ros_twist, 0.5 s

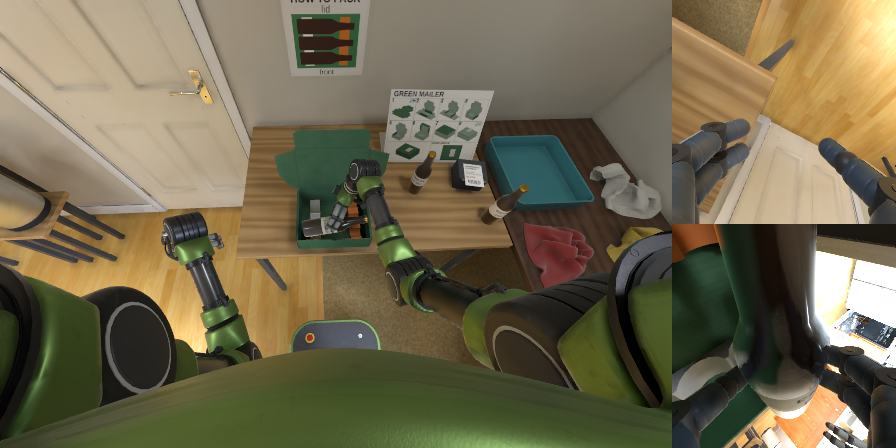R 499 15 119, -55 47 -69, -77 2 63, 50, tips 0 -33 144, 12 34 147, -12 34 146. L 399 418 156, 29 -3 -96, -39 91 -15, 58, tips 0 38 146, 12 -37 147, -12 -37 147. Base. Camera 97 27 912, 45 -3 -89, -4 -100 2

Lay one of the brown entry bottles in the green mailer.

right_twist: {linear: {x: -0.001, y: -0.001, z: -0.027}, angular: {x: 0.10, y: 0.00, z: -0.08}}
right_gripper: {position: 0.035}
right_thumb: {thumb_x: 0.000, thumb_y: 0.000, thumb_z: 0.000}
right_index: {index_x: 0.000, index_y: 0.000, index_z: 0.000}
right_middle: {middle_x: 0.000, middle_y: 0.000, middle_z: 0.000}
left_twist: {linear: {x: 0.000, y: 0.000, z: 0.000}, angular: {x: 0.00, y: 0.00, z: 0.00}}
left_gripper: {position: 0.058}
left_thumb: {thumb_x: 0.000, thumb_y: 0.000, thumb_z: 0.000}
left_index: {index_x: 0.000, index_y: 0.000, index_z: 0.000}
left_middle: {middle_x: 0.000, middle_y: 0.000, middle_z: 0.000}
cmd_vel: {linear: {x: 0.000, y: 0.000}, angular: {z: 0.000}}
